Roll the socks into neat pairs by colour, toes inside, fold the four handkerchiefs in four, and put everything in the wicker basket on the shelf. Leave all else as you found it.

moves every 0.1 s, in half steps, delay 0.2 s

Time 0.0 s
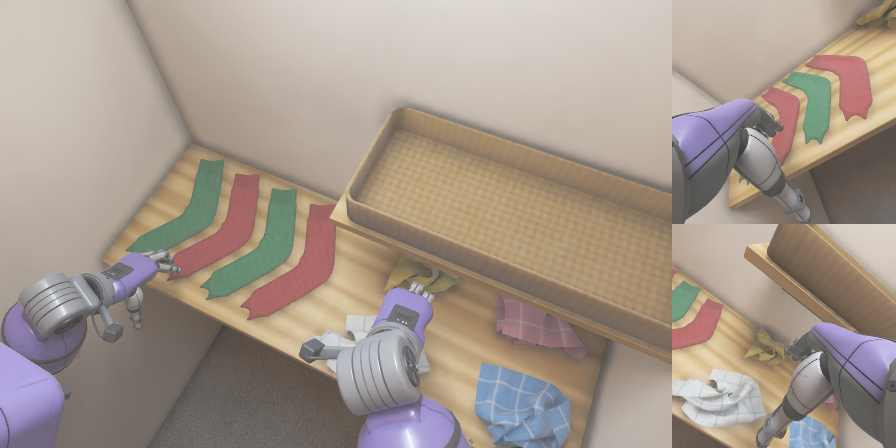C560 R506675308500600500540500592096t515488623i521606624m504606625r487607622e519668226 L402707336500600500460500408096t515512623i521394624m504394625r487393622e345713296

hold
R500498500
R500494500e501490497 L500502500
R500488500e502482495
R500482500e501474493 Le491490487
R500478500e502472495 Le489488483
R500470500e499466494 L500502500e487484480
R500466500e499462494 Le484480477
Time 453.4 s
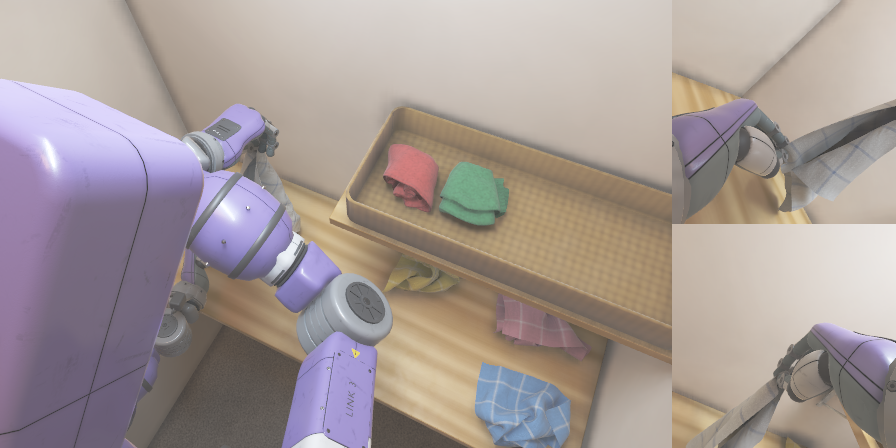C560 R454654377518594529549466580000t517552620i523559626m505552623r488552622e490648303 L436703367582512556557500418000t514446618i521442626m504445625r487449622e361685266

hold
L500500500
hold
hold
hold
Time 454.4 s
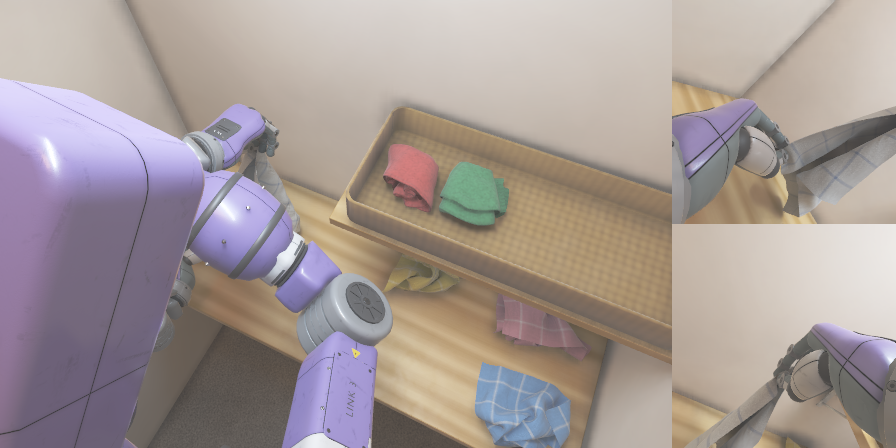C560 R454654377518594529549466580000t517552620i523559626m505552623r488552622e490648303 L433702367584514553554500416000t514446618i521442626m503446624r487449622e358684267

hold
hold
hold
hold
hold
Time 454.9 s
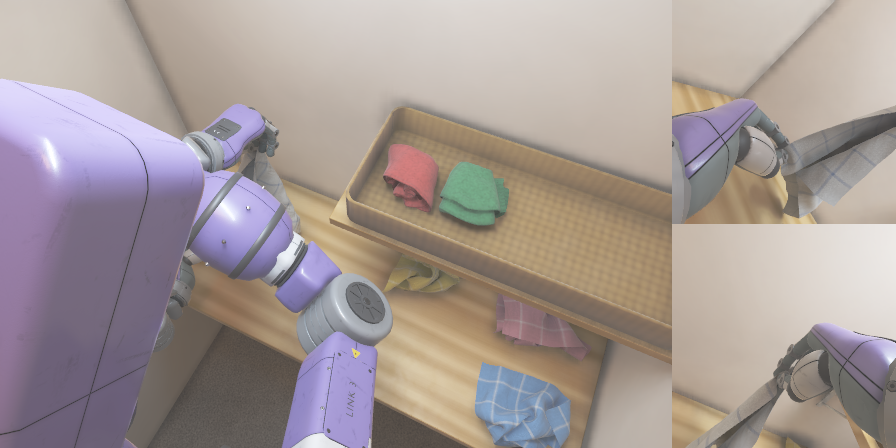C560 R454654377518594529549466580000t517552620i523559626m505552623r488552622e490648303 L433702366584514553554500416000t514446618i521442626m503446624r487450622e358684267

hold
hold
hold
hold
hold
hold
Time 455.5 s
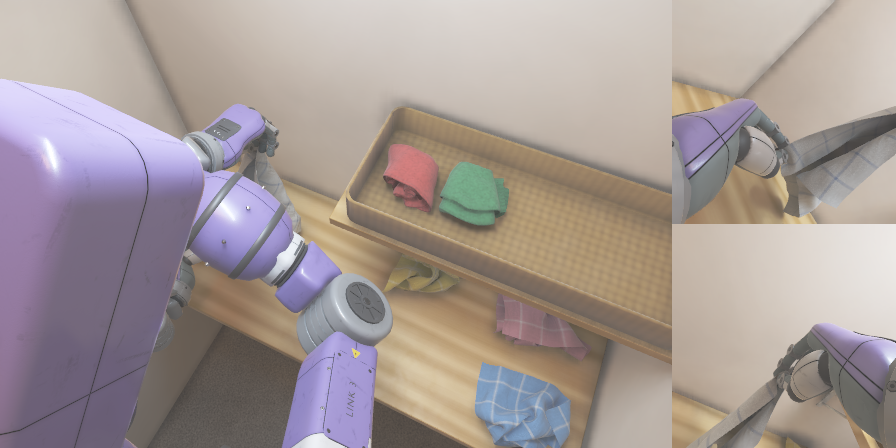C560 R454654377518594529549466580000t517552620i523559626m505552623r488552622e490648303 L433702367584514553554500416000t514446618i521442626m502446624r487450622e358684267

hold
hold
hold
hold
hold
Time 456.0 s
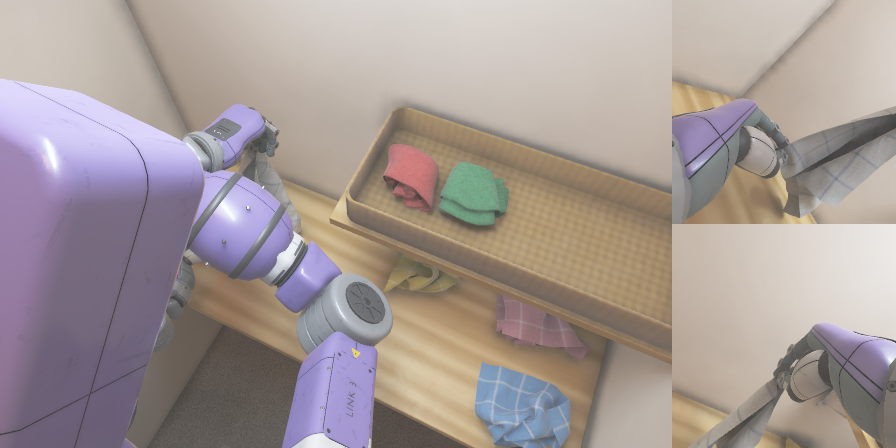C560 R454654377518594529549466580000t517552620i523559626m505552623r488552622e490648303 L433702367584514553554500416000t514446618i521442626m502446624r487450622e358684267

hold
hold
hold
hold
hold
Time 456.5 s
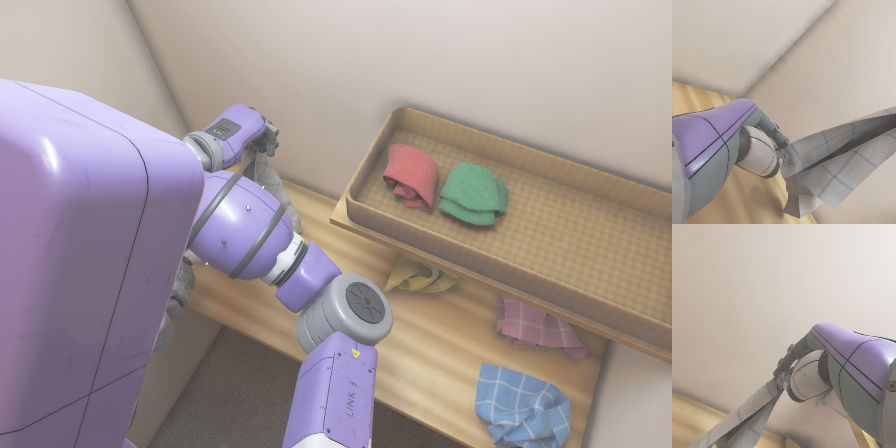C560 R454654377518594529549466580000t517552620i523559626m505552623r488552622e490648303 L433702367584514553554500416000t514446618i521442626m502446624r487450622e358684267

hold
Le508504491
Le526510474
Le543514462
L500500500e549514461
Le540510468
hold
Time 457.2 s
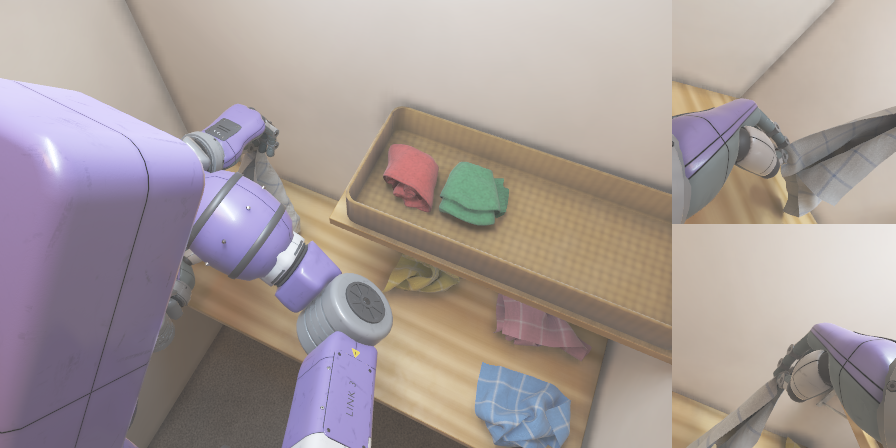C560 R454654377518594529549466580000t517552620i523559626m505552623r488552622e490648303 L433702367584514553554500416000t514446618i521442626m502446624r487450622e362685263

hold
hold
hold
L506500499502508503500
L508498498504514507500
L511496499505518509500
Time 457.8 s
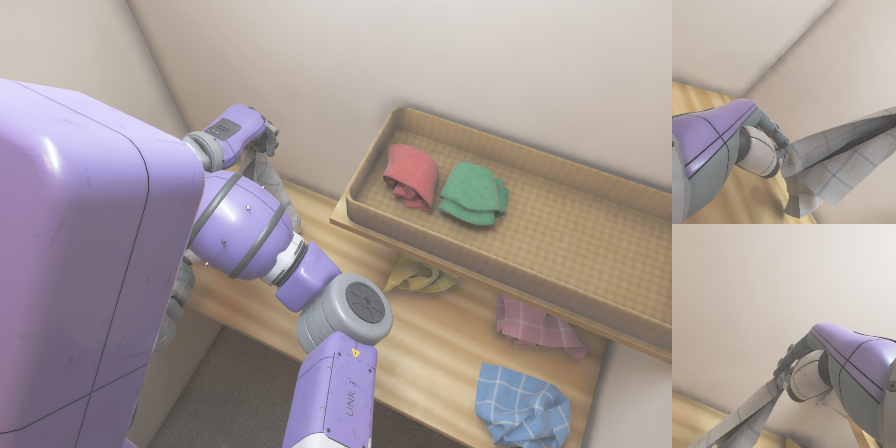C560 R454654377518594529549466580000t517552620i523559626m505552623r488552622e490648303 L433702367584514553553500415000t514446618i521442626m502446624r487450622e366686259

L511496499505520509500
L515496498506526510500t507475483
L519496496508532514500
L521494497510536513500
L522494494508536514500
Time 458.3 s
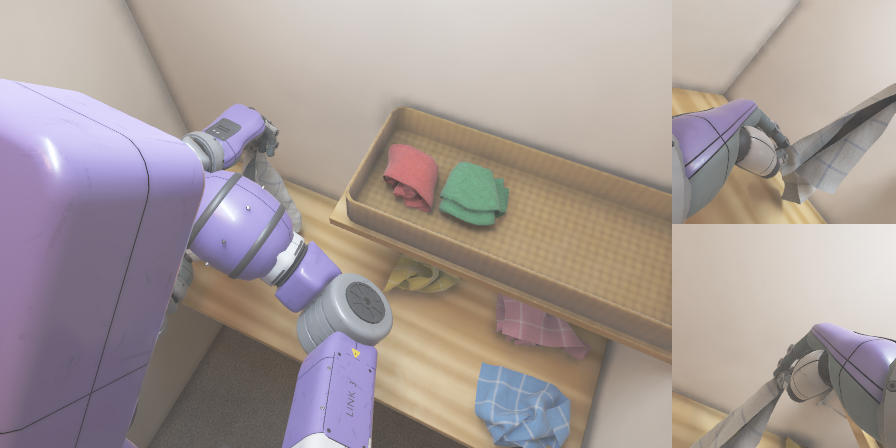C560 R454654377518594529549466580000t517552620i523559626m505552623r488552622e490648303 L436702365590518539539507408000t514446618i522442626m502446624r487450622e360685265

L519496496507530512500
L512498498506522510500
L511498499504518507500
L512496498505520509500
L517494497506526510500e478484547
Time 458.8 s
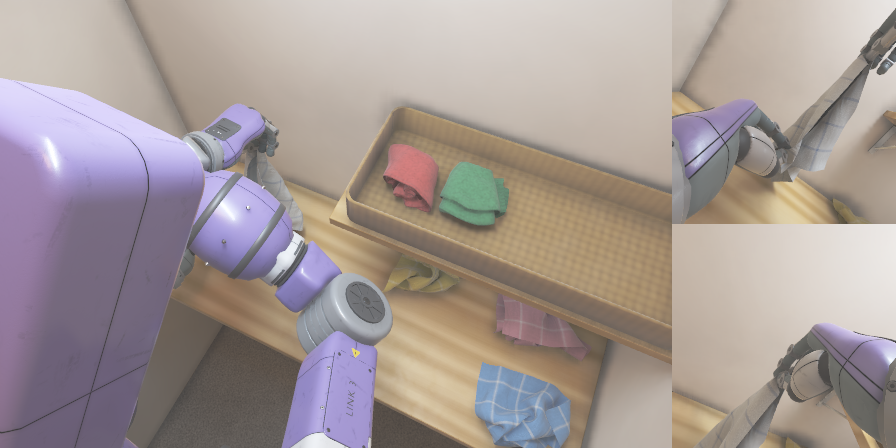C560 R454654378518594529549466580000t517552620i523559626m505552623r488552622e490648303 L441701364595526516512516402000t514445618i522442626m502446624r487450622e354682274

L521492497507532512500
L523494496505534513500
L523496496504530511500
L515496498504520507500
L506498499
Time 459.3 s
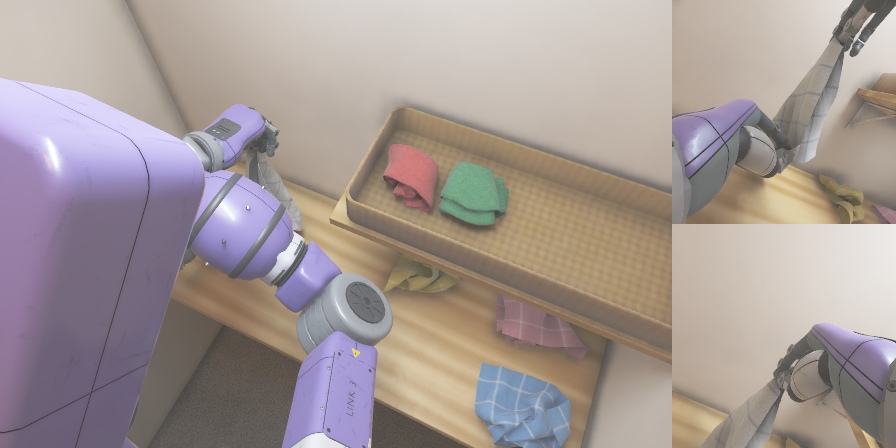C560 R454654377518594529549466580000t517552620i523559626m505552623r488552622e490648303 L446700362593536492483521404000t514445618i522442626m502446624r487450622e349678289

hold
hold
hold
Lm503512494
hold
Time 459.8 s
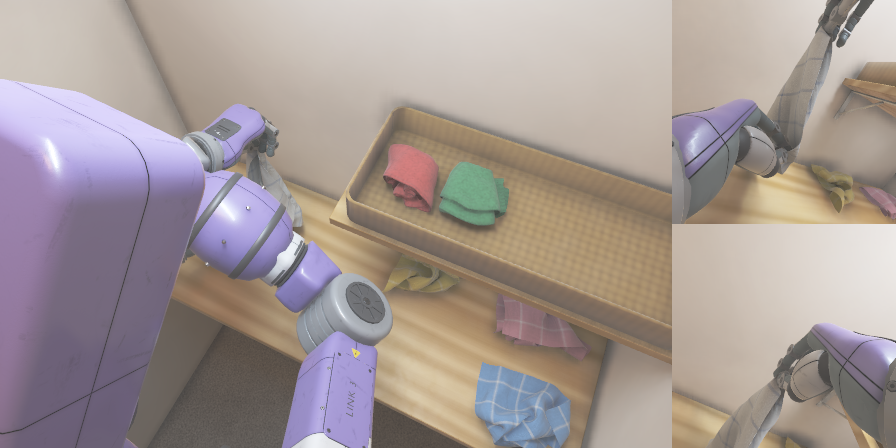C560 R454654377518594529549466580000t517552620i523559626m505552623r488552622e490648303 L448700361592538487478522405000t514445618i522442626m502446625r487450622e350678290

hold
hold
Lm499514492
hold
hold
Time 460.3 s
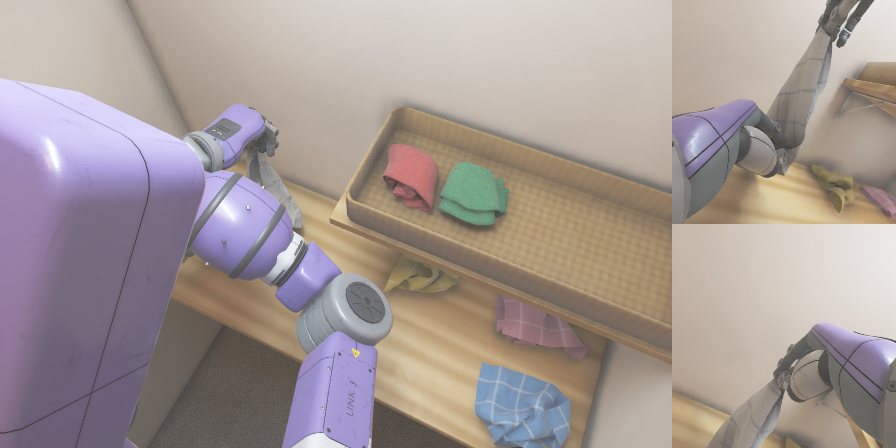C560 R454654377518594529549466580000t517552620i523559626m505552623r488552622e490648303 L448700361592538487478522405000t515445618i522442626m506444626r487450622e350678290

hold
hold
hold
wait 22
Le513512486
Le532526468
